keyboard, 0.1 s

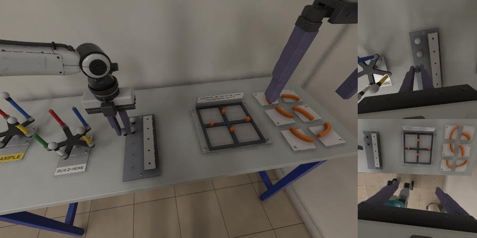R 237 182 226, 0 100 0, 100 0 6, 128. L -190 437 330, 0 100 1, 99 0 15, 21. Base. Camera 516, 0 75 66, 100 0 0

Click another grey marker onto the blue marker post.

L> a15 r16 w4 x21
